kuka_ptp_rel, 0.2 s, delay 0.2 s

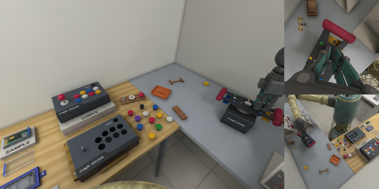R joints 122 57 63 108 102 91 -35, 697 -349 162, -1 -12 -99, -99 16 -1, 16. Torso joints 517. Base. Camera 130 28 575, 71 26 -65, 34 -94 0

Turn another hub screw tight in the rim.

PTP_REL {A1 -0.21, A2 0.03, A3 -0.16, A4 0.05, A5 -0.18, A6 -0.28, A7 0.01}
